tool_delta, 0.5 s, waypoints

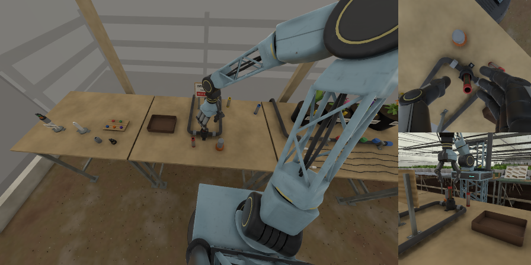R 68 636 538, 0 100 -1, -86 0 -51, 62, tips 0 -44 176, 30 41 178, 0 42 178, -30 41 178. Camera 817, 0 81 59, 100 0 0

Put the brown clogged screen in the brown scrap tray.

R459510503500499529501t500500500i500500500m500500500r500500500
